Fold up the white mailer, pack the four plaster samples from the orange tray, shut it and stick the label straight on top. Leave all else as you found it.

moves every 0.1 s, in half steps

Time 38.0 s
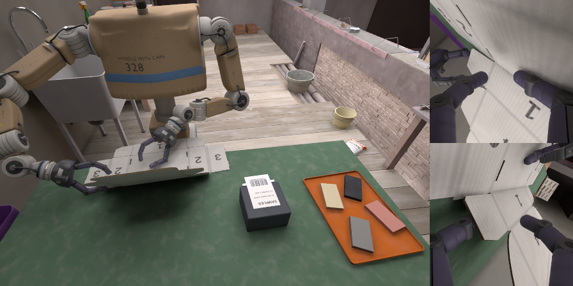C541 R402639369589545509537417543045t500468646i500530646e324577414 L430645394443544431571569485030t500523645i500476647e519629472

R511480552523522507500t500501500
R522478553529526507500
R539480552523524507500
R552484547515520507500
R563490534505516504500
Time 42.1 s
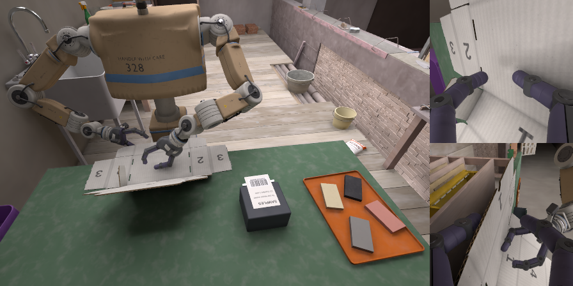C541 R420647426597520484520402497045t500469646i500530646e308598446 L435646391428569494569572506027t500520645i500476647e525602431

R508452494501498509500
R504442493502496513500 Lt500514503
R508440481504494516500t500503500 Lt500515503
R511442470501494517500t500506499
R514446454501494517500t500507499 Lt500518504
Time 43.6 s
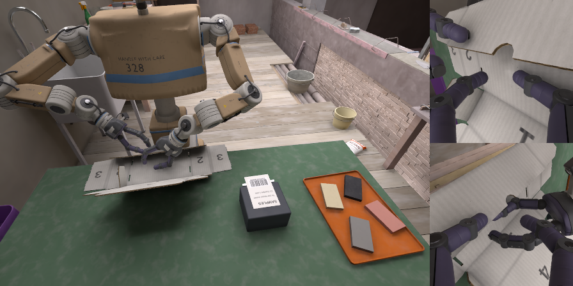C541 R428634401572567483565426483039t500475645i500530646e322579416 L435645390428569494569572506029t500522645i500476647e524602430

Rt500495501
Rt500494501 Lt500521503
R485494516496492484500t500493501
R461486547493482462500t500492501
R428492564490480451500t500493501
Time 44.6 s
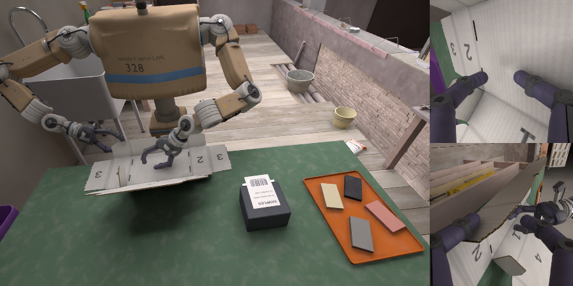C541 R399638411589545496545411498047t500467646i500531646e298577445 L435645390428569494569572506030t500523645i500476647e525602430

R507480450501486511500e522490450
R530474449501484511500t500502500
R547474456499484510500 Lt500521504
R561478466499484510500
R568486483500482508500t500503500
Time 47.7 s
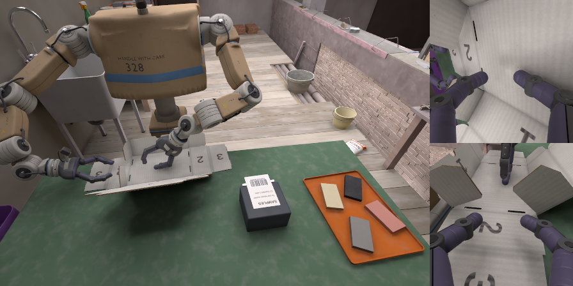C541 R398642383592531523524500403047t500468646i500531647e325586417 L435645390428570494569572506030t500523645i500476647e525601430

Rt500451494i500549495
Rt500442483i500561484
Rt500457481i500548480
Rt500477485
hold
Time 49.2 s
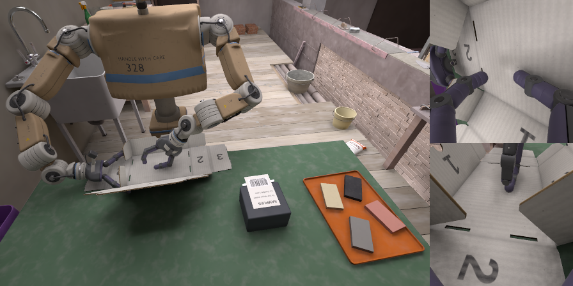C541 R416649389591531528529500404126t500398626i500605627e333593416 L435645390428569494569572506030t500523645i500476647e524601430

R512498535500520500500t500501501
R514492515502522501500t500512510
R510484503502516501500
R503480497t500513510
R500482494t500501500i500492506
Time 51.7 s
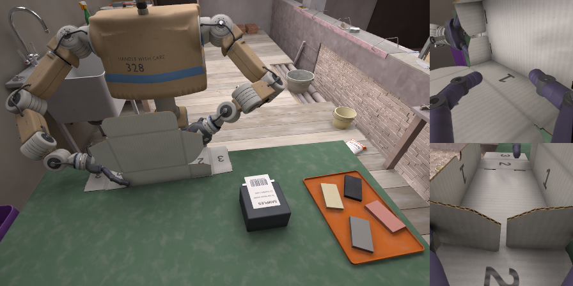C541 R416645390594532516516501401126t500419641i500587637e324596424 L463629390418555483556583500052t500538647i500469647e548599444

L605456492490498512500t500490499
L604466482492500506500
L592478459495502503500
L573490445494502500500t500499500
L539520462484510497500
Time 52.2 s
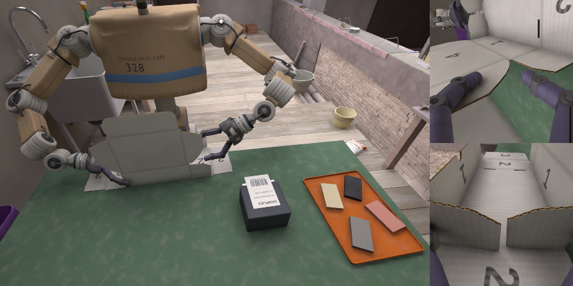C541 R416645390594532516516501401126t500419641i500587637e324596424 L486623381416550480552585493046t500531646i500469647e557590448

L507552492472520496500
L490570512466522500500
L483566520473516506500
L484540533492502506500
L485512543512488502500
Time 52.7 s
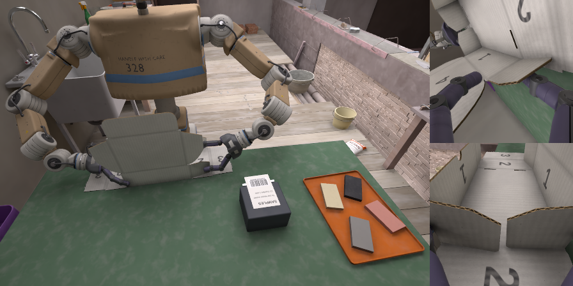C541 R416645390594532516516502401126t500419641i500587637e324597424 L483637385413545481549583473045t500531646i500469647e555596450

L477496549525476499500
L463496547529472501500
L446496540523474501500
L437496529513480498500
L429496514505484497500
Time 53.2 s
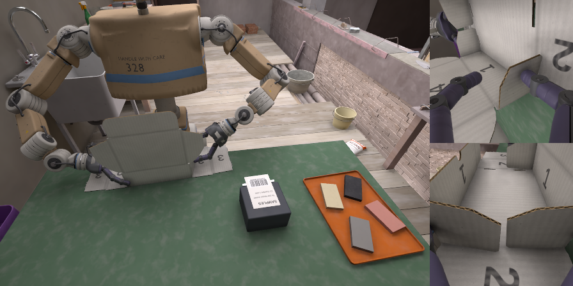C541 R416645390593532517517501401126t500419641i500587637e324596424 L472637394418550472553585499046t500532646i500469647e556602461

L430498497501486498500
L433498479498486499500
L444498464498488499500
L458498458498488499500
L474496461498490499500
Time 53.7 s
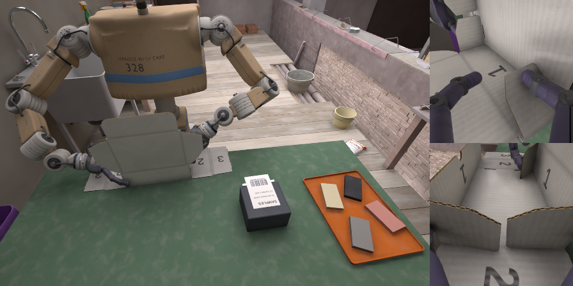C541 R416645390594532516516502401126t500419641i500587637e324596424 L457637386422551462553585504046t500532646i500469647e546609455

L488496471498494499500
L493498481
L499498491t500499499
hold
hold
Lt500499500
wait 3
L502498501
hold
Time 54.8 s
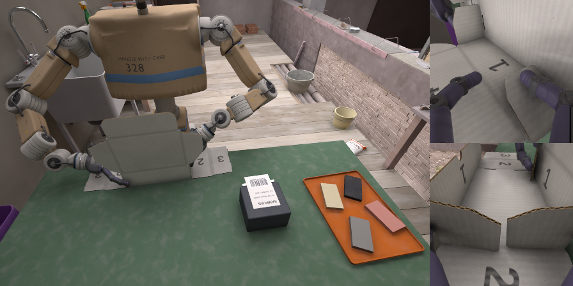C541 R416645390594532516516501401126t500419641i500587637e324597424 L456637382423551461553584505045t500530646i500469647e544609452

Lt500500501
hold
hold
Lt500501500
Rt500514506i500485507 L517496520500506500500
L547494550501516502500
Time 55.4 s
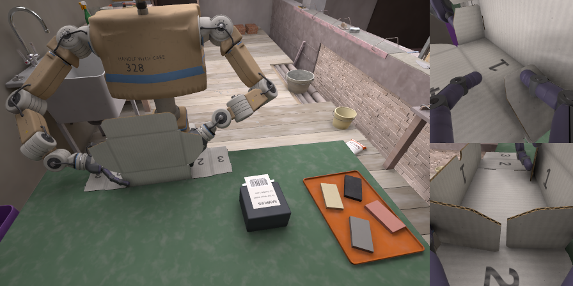C541 R416645390594532516516502401126t500419641i500587637e324597424 L457637383423551462553584504045t500531646i500469647e545609453

L574496571503522503500
L587496573503520505500
L588498575506512506500
L580496581512502510500
L574498587517494514500
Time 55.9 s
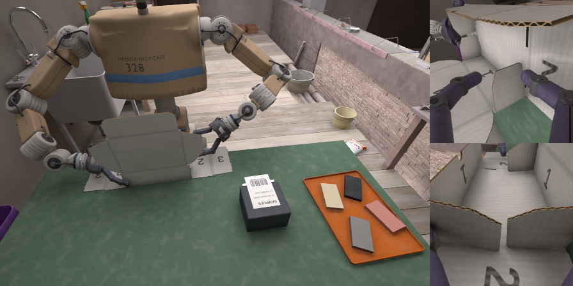C541 R416645390594532516516502401126t500419642i500588637e324596424 L478637402417548474550587503046t500531646i500469647e562599470

L571498591518488516500
L549498586515486513500
L511498568506490506500
L474498542501494502500
L445498508500496500500
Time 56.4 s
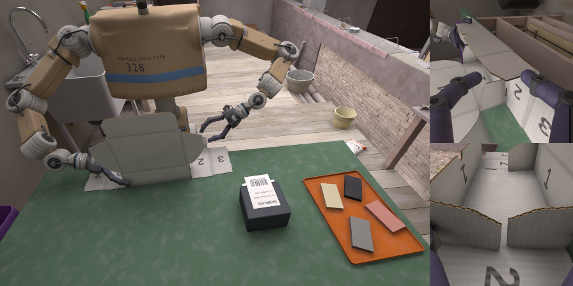C541 R416645390593532516516501401126t500420642i500588637e324596424 L485636421415544470542590515046t500531646i500469647e570588489

L448498480501500498500
L472498460501508496500
L491498449502512494500
L487498441502514492500
L470498443503516490500
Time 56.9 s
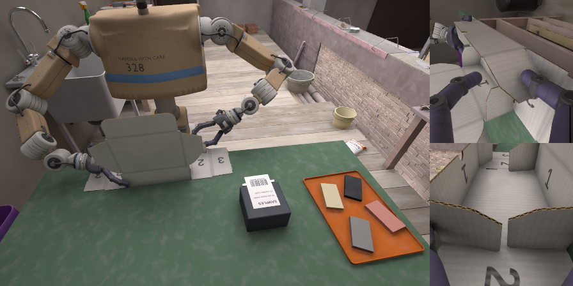C541 R416645390594532515516502401126t500420642i500589636e324597424 L478637410415548476546588514046t500531646i500469647e564598475

L453498448504518489500
L441498461501518490500
L432496477500520494500
Rt500512504i500482508 L430496495499520498500
L431496514500522500500t500499500
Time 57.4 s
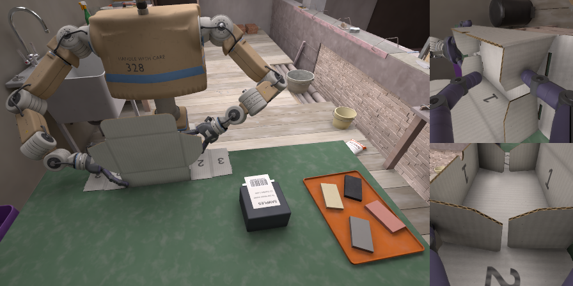C541 R416645390594532515515502401126t500421642i500589636e324597425 L463637402416553492553585506046t500532646i500469647e551603453

L443498529500520500500
L456498535500518500500
L471496533500512500500t500498499
L484496524500506500500
L491496516
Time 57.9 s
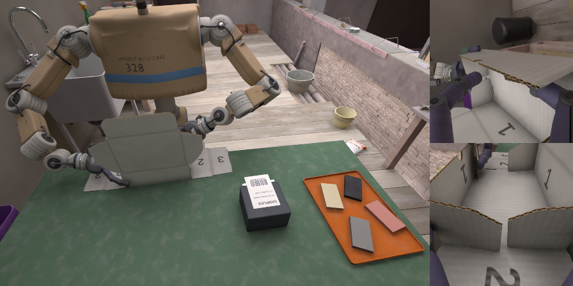C541 R416645390594532516516501401126t500420642i500588636e324597424 L453637409416553503554584499045t500531646i500469647e546605448

L498494508500502500500
L518494489500494500500
L550494459499482502500
L581496447499472502500
L598498459499470502500t500500501
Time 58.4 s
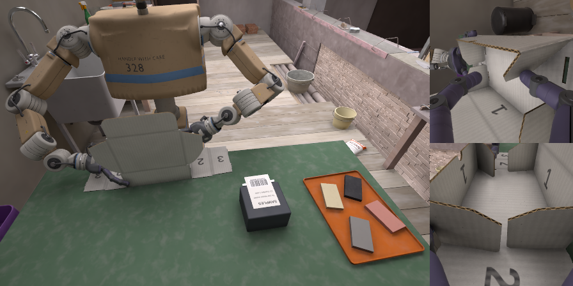C541 R416645390594532516516501401126t500420642i500588637e324596424 L461636403415553494553585505045t500530645i500469647e551603452

L602496489500474500500t500501501
L599494524500480500500
Rt500506503i500491505 L594498548498486499500t500495500i500506500
R501498502t500501500i500500501 L596506557500490500500
R501496502t500499500i500501500 L596512555500494500500t500494500i500506500
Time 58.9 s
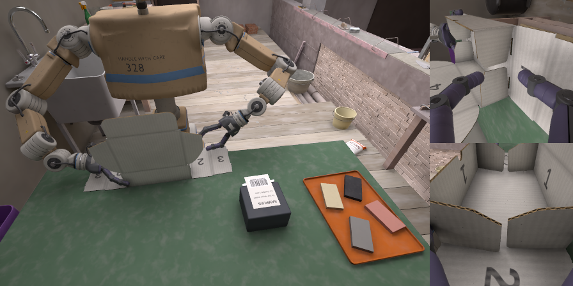C541 R416645390593532516516501401126t500419641i500589636e324596424 L487637408418553480551585514038t500527646i500473647e566593473

L594518548499496502500t500498500i500502500
R499494502t500501501i500492504 L588520542t500491497i500513496
R498494501t500509504i500483508 L573518535499498502500t500499500i500502500
Rt500515506i500476510 L547512523t500491497i500514496
Rt500515506 L521504513500498500500t500502501i500497501
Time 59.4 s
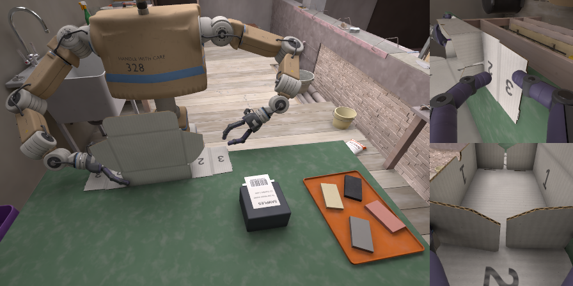C541 R416645390594532515516501401126t500418641i500587638e324596424 L508641417418552477550585514022t500520645i500482645e573581485

R499498502t500515506 Li500496501
Rt500515506
hold
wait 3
R497498503
L495496503
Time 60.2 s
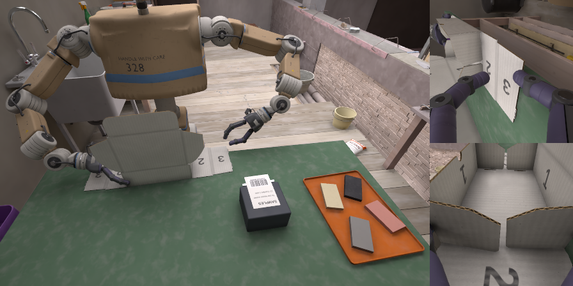C541 R416645390594532516516501401126t500419641i500586638e324596424 L509642418418552477550585515027t500522646i500478646e573580485

hold
R498496501
Rt500515506i500481508 L499498502
hold
R499498502 L498516506
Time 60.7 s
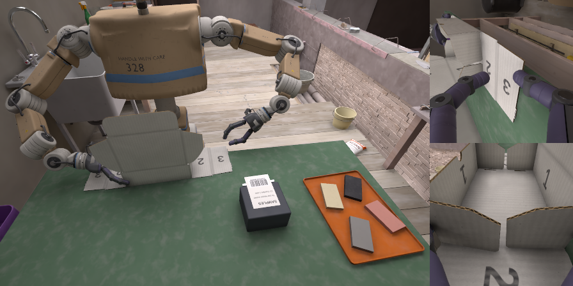C541 R416645390594532516516501401126t500419641i500587637e324596424 L508642418418552477550585515027t500522646i500478646e573580485

R499502502 L495550509
R499504502t500514506i500482508 L483558507t500496500i500504500
L460532502
L455496497t500496500i500504500
L471466493t500496500i500504500
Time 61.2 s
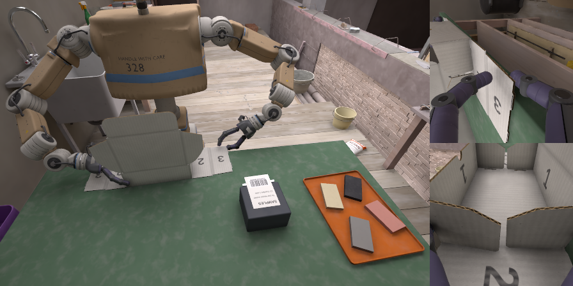C541 R416645390594532516516501401126t500419642i500587637e324597424 L501649418418552477550585515019t500518646i500482646e570588484

L490456491t500496500i500504500
Ri500483508 L500464487500502500500t500498500i500504500
L502472488500504500500t500502500i500504500
L502480494500504500500t500502500i500504500
L500484500i500504500
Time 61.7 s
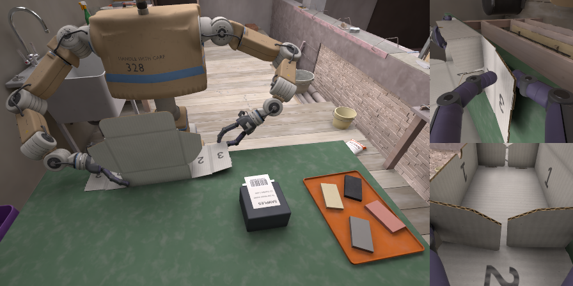C541 R416645390594532515516502401126t500419642i500588637e324597424 L501642415417552479550585514014t500518646i500488646e571586482

L497482503499504502500i500504500
L493472504500506500500i500504500
L485460502500508500500i500504500
L471446498501510498500i500504500
L457436495500512492500t500498500i500501500
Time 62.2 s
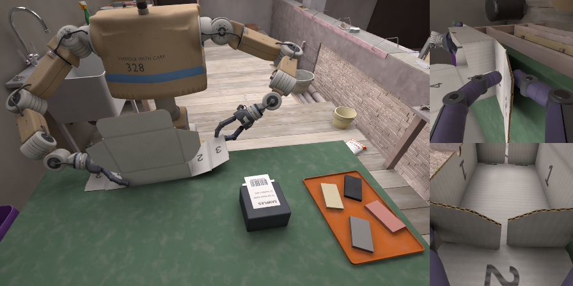C541 R416645390594532516516502401126t500419642i500588637e324597424 L497633415417553484552585511009t500519646i500493646e571584479

L444434493504512480500t500494498i500505497
L431440493507510464500t500489496i500512493
L425446492508506452500t500485494i500518490e459496360
L423456491507502450500e443466338
L428466490505502456500t500494498i500509496e432440345
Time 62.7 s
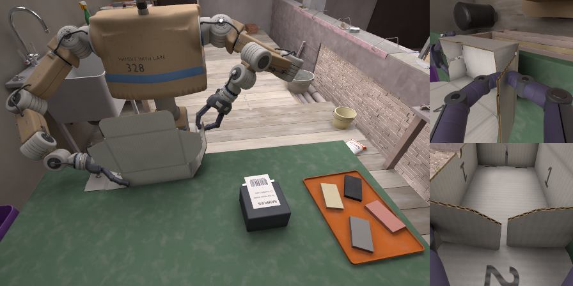C541 R416645390594532516516502401126t500419642i500588637e324597424 L480621413439579493578561512000t500513644i500497644e564583452

L433474492502502467500t500499500i500501500e433436377
L442482493499500489500t500503500i500498500e460456433
L452484494498500520500t500505500i500496499e506488502
L466486494496500547500t500509500i500488500e543526559
L481488488491500562500t500512501i500482501e551558593
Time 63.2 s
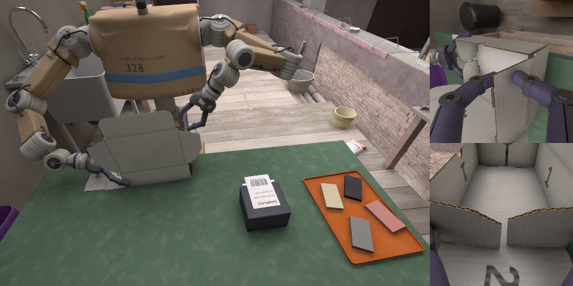C541 R416645390594532516516501401126t500419642i500588637e324597424 L467617411431572492571569511016t500522645i500489644e559576441

L489494480490498568500t500511501i500484502
L497500468490498568500t500508501i500491502
L504506459490498566500i500497501
L509514457488498565500
L513526471490498553500t500500501
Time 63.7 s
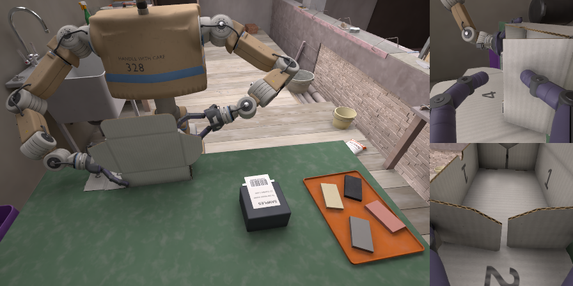C541 R416645390594532515515502401126t500420642i500588637e324597425 L468617402403523488522597504036t500530646i500477646e563591459

L517542491493498536500t500500501
L523554507t500501501
L535560517501498496500
L538558518502498488500t500508502
L527554515t500511502
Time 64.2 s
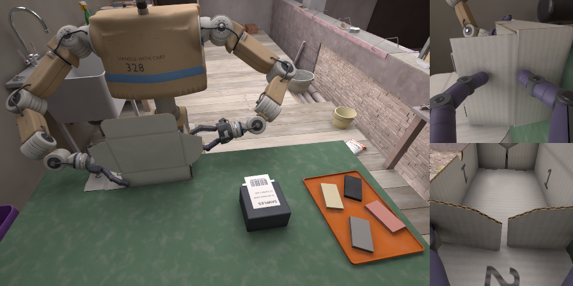C541 R416645390594532515516502401126t500420642i500588637e324597425 L476631403402517486517599503035t500529646i500477646e563595464

L510536507t500501500
L501518504t500494500
L499504502t500493500
hold
hold
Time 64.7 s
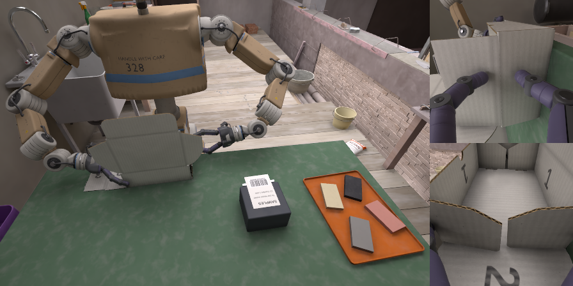C541 R416645390594532516516502401126t500420642i500588637e324597424 L476634403402517486517599503031t500524646i500477646e562596464

L479486494503502476500t500503499i500496500
L462476488506502452500i500495500
L459476492509502438500t500503500i500494501
L465482498510502434500i500493502
L473488498508502431500i500494502
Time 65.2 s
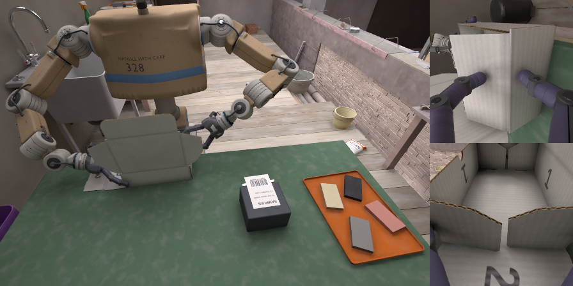C541 R416645390594532516516502401126t500420642i500588637e324596424 L470631402419558490557582509038t500528646i500474646e561589453

L477496499508502431500
L477500499509500430500e420436373
L479504500509500430500t500498500e403410372
L481508500509502430500i500500501e380392380
L484516499508502431500t500493498i500508498e359394400
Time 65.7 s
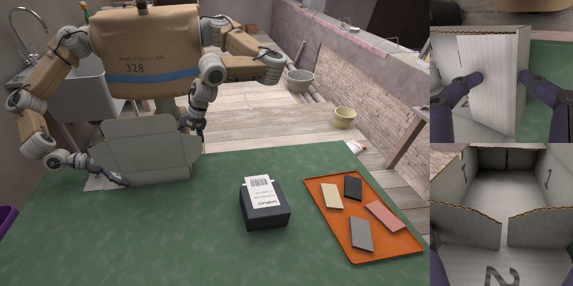C541 R416645390594532516516502401126t500420642i500588637e324597424 L466634401466594497593534513041t500529646i500471647e541571424

L487526500508500433500i500510498e349410426
L491538501506500439500e346434449
L496550501504500459500e389470474
Rt500513505i500480509 L499558502503500478500t500494499e430486489
L503546503500500492500t500493499e468498496
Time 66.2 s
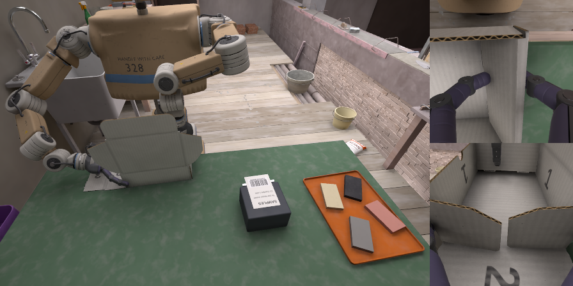C541 R416645390594531516516502401126t500420642i500589637e324597424 L466644401504600502599496513029t500525645i500480644e511556413

L505524504t500490499i500504500e489502496
L505510504501500498500t500490498i500505499e492496500
L505506504501500498500t500490498i500507499e492490500
L505502504t500490497i500508498e498492499
Re501496498 L505500504498500506500t500490498i500509498e514490502
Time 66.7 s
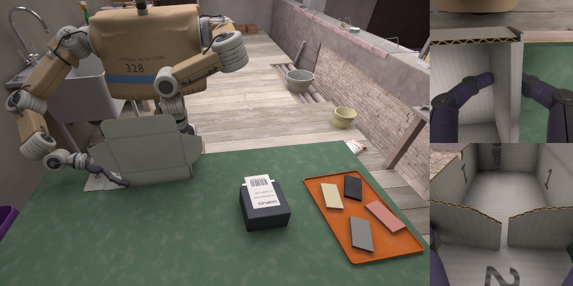C541 R416645390594531516516501401126t500420642i500589637e324597424 L468646401505600501599494513017t500518644i500485644e509554413

L505498504497500516500t500490497i500510497e541488504
L505496504496500526500t500490498i500511497
L509494505495500536500t500489497i500513496
L509492505497500539500t500488496i500513495
L507492504497500530500t500487496i500513495
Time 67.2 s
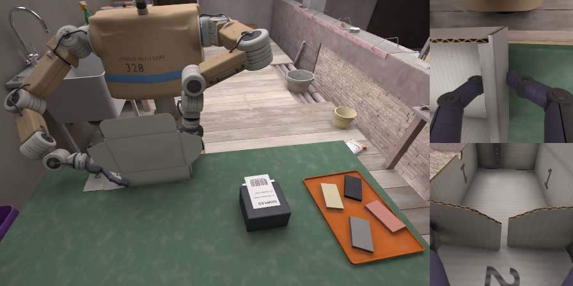C541 R416645390594532516516501401126t500419642i500589637e324596424 L469645401480598498597520513005t500512643i500491644e528554417

Lt500487496i500514494
L498498501502500488500t500487495i500517492
L493504502504500472500t500486494i500520490
L494502500503500476500t500485493i500522489
Lt500484493
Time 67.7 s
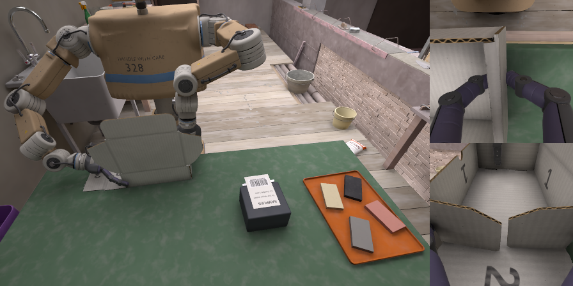C541 R416645390594532516516501401126t500420642i500589637e324596424 L469646401491600500599509513003t500511644i500491644e522554415

Lt500483492i500522488
Lt500482491i500523487
Rt500509504i500485507
R503496503t500503501i500495503 Lt500481490i500525486
R501494504t500499499i500501499 Lt500480490i500526485
R499492504t500497498i500503498 Lt500479489i500527484
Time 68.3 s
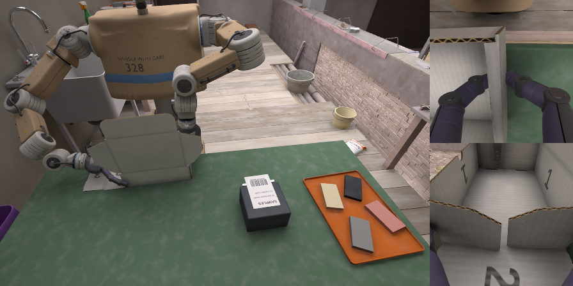C541 R416645390594532516516501401126t500418641i500590636e323596424 L469646401492600500599508513003t500510644i500491644e522553415

R493492502t500495497i500505498 Li500528483
R469492499t500488491i500507496 Lt500479488i500530482
R446484500494500498500t500493496i500501500 Lt500478487i500531481
R442444524474500496500t500497498i500495503
R459400552450498491500t500503503i500495503 Lt500477486i500533479
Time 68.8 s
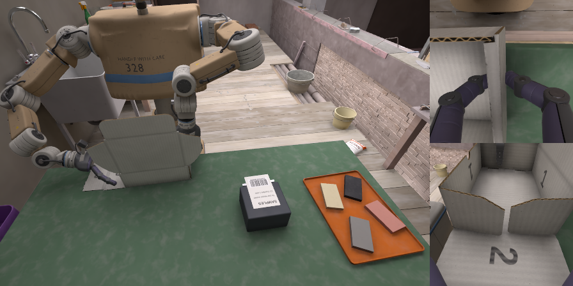C541 R407640391594532513516494401126t500409635i500594634e315592429 L469646401492600500599508513002t500510644i500491644e521553415

R497368543429492487500t500504503i500496502 L501498504
R543360511419486486500t500505503i500492505 Lt500475485i500534477
R582386492416486487500t500505503i500494504 Li500535476
R604426488420492488500t500504503i500491506
R614458491428498490500i500496503e549530456 L501498502500502500500
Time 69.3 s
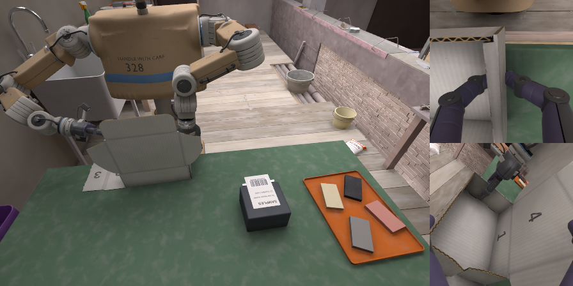C541 R418612394596526501519431430126t500415640i500585640e309587433 L469646401492600500599508513002t500510644i500491644e521553415

R619474493429502493500t500507505i500492505 L503498505500508500500
R620488491433502494500t500501500i500498501 L503500505500510500500
R619498488441502494500t500506502i500490504 L503500505500510500500
R620506484449502495500t500504502i500496502
R622514479457504497500t500509504i500492503
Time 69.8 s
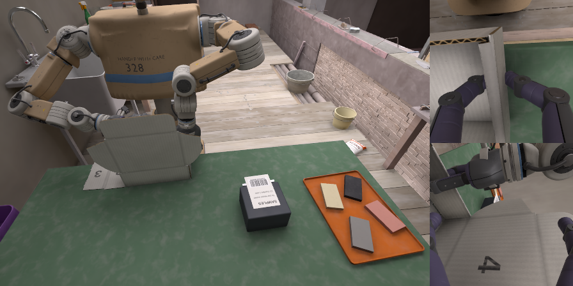C541 R449608390598517488514403478126t500422643i500576645e329599422 L469646402492600500599508506002t500510644i500491644e521553415

R621520474467504498500t500508503i500492502
R618524471473504498500t500503501i500494502e614522470
R579518482485502500500t500501501i500487503e575508481
R529508494493502502500t500502500i500499500
R504502501t500505502i500493502
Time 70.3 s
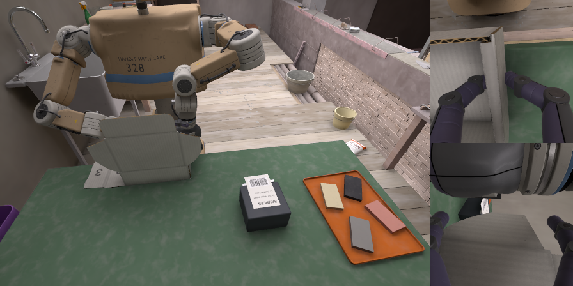C541 R471612385598513484513401498118t500429647i500564648e350603417 L469646402492600500599508506002t500510644i500491644e521553415

Rt500502500i500504499
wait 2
Rt500500499
hold
R501498502
hold
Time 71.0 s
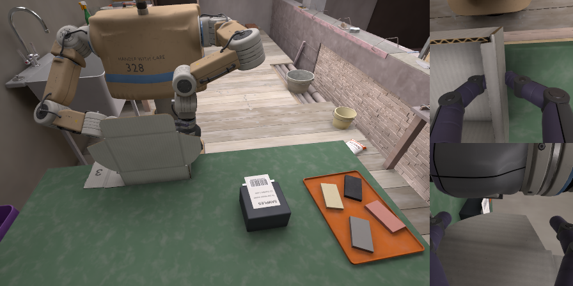C541 R471613385598513483513401498119t500432646i500567647e350604417 L469646402492600500599508506002t500510644i500491644e521553415

hold
hold
R499500502501496502500 L501502502t500477487i500533479
R499504502501492502500 L501504502t500481490i500527484
R499514502501492502500 Lt500484492i500523488
R499524502 Lt500487494i500520490
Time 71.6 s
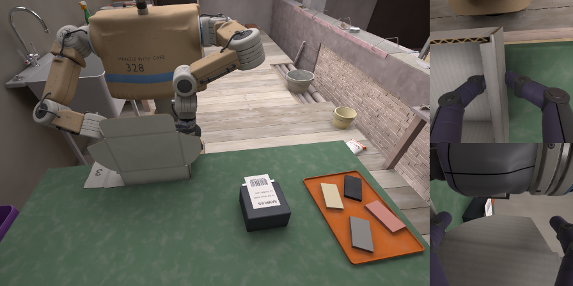C541 R471615385598515488514401498117t500433646i500567647e351603416 L469646402492600500599508506003t500510644i500490645e521553415

R499532502 Lt500488495i500518492
R499538502t500496499 Lt500489496i500516493
R499534502t500489498 Lt500490496i500515494
R500526500t500482497 Li500514494
R498522499t500476495 Li500513494
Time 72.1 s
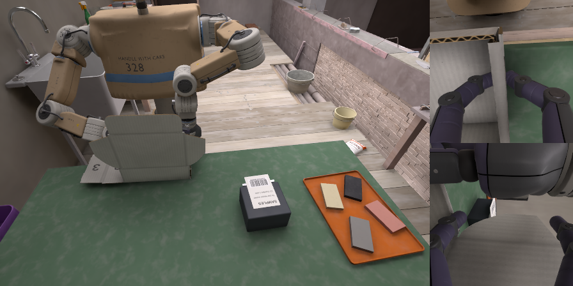C541 R471619385598514488514401498101t500449650i500567647e351604417 L470646402492600500599508506004t500511644i500490645e522553415

Rt500472493 Lt500491496
R498520499t500469492
Rt500466490 Li500512495
Rt500463488
Rt500461487
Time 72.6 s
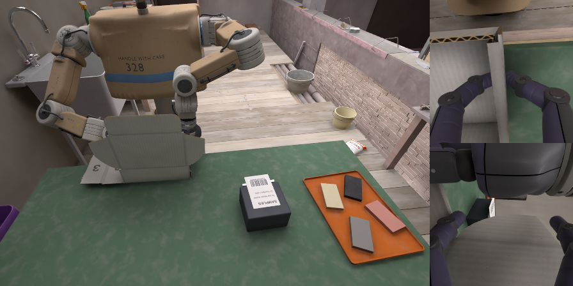C541 R471619385598513488513401498104t500447649i500567647e351605417 L469646402492600500599508506004t500511644i500490645e521553415

R500516500t500461486 Lt500493497i500509496
R500482500499502504500t500461485 L499504502t500498499i500503499
R498448501499504504500t500476493i500497500 L499506502t500501500i500499500
R472458508t500500499i500494501 L499504502t500504501i500498500
R437478514499500502500t500520505i500487503 L499500504t500506501i500496500
